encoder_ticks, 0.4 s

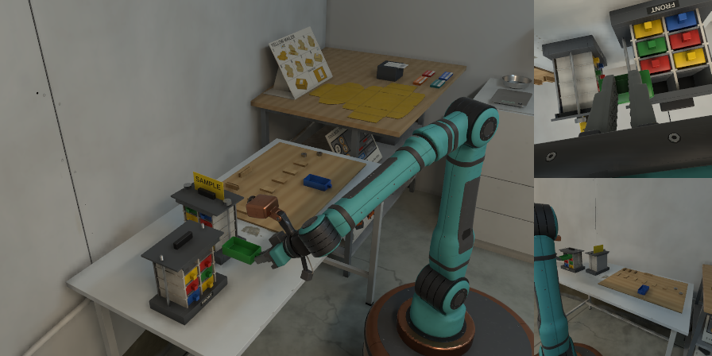R joints -44 -4 117 -59 57 95, 606 300 171, 74 -29 -61, 36 93 0, 13. Base. Camera 350 1400 1045, 18 -86 -48, -98 -20 -2
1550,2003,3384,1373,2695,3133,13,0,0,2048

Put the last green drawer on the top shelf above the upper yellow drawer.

1503,2107,3279,1378,2729,3159,0,0,0,2048
